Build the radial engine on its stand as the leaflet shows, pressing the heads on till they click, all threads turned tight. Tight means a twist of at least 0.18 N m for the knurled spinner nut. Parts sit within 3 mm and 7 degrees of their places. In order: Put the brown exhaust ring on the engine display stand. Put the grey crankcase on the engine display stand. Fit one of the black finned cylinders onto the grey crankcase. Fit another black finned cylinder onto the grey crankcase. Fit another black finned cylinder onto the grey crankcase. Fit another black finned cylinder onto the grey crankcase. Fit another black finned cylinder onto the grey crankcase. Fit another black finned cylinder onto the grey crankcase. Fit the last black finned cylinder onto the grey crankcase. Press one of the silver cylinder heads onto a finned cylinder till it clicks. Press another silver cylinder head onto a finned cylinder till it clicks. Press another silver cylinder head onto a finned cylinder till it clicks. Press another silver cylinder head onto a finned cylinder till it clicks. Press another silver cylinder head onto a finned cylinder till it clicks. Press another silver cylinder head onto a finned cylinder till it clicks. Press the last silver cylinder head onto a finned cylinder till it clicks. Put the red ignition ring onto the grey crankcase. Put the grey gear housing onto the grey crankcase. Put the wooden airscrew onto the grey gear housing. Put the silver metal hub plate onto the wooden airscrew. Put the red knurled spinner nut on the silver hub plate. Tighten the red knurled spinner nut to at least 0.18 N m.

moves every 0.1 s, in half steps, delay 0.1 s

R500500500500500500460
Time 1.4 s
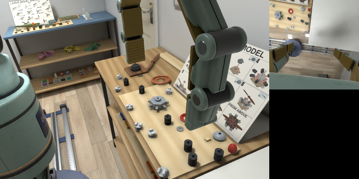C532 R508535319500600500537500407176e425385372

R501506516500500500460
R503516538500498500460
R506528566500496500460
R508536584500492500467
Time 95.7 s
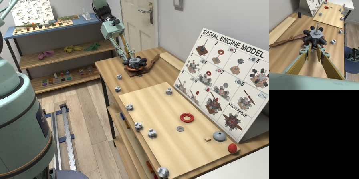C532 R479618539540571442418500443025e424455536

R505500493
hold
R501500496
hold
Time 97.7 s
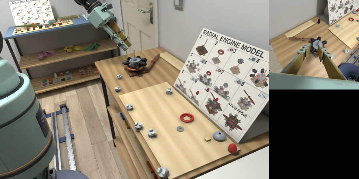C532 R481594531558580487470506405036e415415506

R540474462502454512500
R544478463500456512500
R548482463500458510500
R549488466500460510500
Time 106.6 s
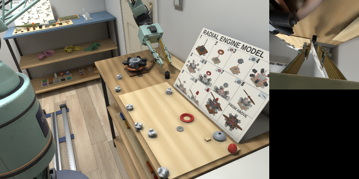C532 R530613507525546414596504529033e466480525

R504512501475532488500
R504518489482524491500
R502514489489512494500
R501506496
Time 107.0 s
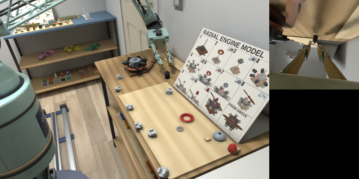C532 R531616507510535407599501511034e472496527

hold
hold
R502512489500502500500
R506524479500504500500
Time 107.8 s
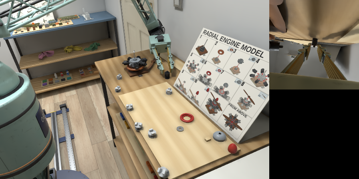C532 R532622501509533406600500509033e476502525

R500508492
hold
hold
hold
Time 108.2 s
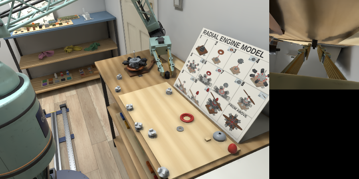C532 R532624499509533406600500509033e477503525

R500500500500500500491
hold
hold
hold
hold
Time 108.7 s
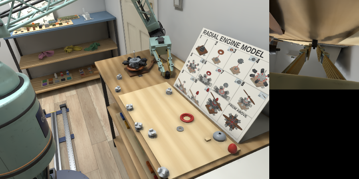C532 R532624499509533406600500509025e477503525

R500502500500500500497
hold
R500502500500500500496
R500500500500500500509
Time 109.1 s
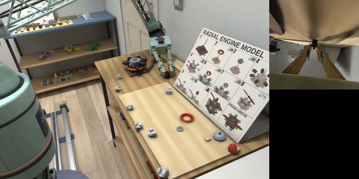C532 R532624499509533406600500509024e477503525

hold
hold
hold
hold
R498476500502502498500
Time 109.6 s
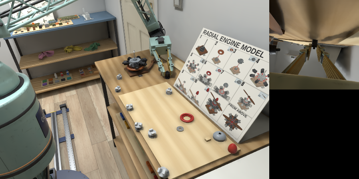C532 R532624499509533406600500509025e477503525

R496452501506502497500
R484438503518504499500
R474440503530508498500
R466446504538512499500
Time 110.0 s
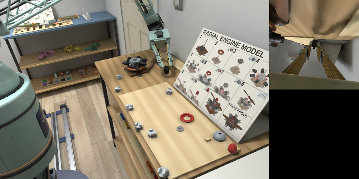C532 R529613500508542410600497508025e474484521

R460454503542514498500
R456460504544516498500
R450464505546518497500
R446470504549522499500
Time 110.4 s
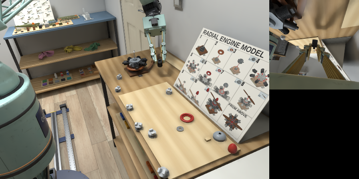C532 R520604500503567426600493498025e467455509

R442474505550524497500
R436478506552526496500
R428482507554528494500
R428490505553530492500
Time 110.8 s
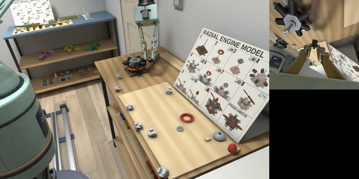C532 R506600502498588453597491479025e459430492

R428496505553530492500
R430502507551530490500
R434508506549532489500
R436516506544530488500
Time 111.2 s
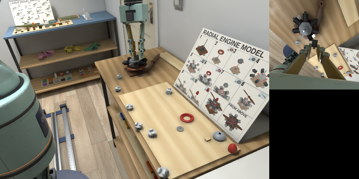C532 R491600503501599487590493456025e450412477

R443522502540528484500
R449528501536526483500
R453534501534522484500
R456542502530520484500
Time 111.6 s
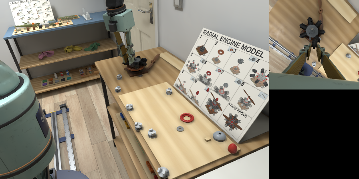C532 R481606504514598513580497440025e447408473

R456550504524518485500
R471552509515508491500
R487546507507504497500
R495528505
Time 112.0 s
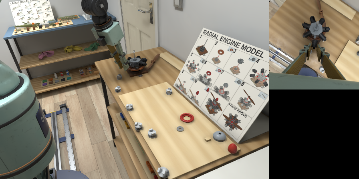C532 R474616505523595523574498432025e452418484

hold
hold
hold
R505500505500500502500
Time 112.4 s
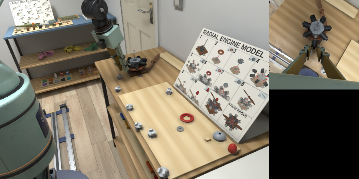C532 R474617505523594523574499432025e453419484

R508500509502500502500
R508500511
R508500509
R507498507
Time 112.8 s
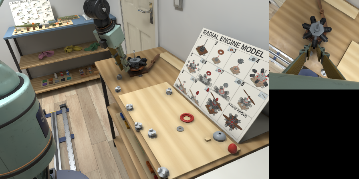C532 R475617507522594524574500432025e453419484

R507500507
hold
hold
hold
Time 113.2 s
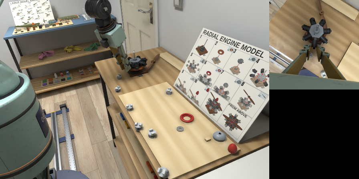C532 R476617508522594524574500432025e454419484

hold
R503500504
R505500505
R507500507
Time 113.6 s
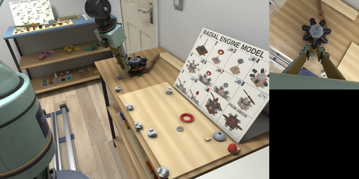C532 R477617509522594524574500432025e454419484

R507500507
R507500507
R507500507
hold
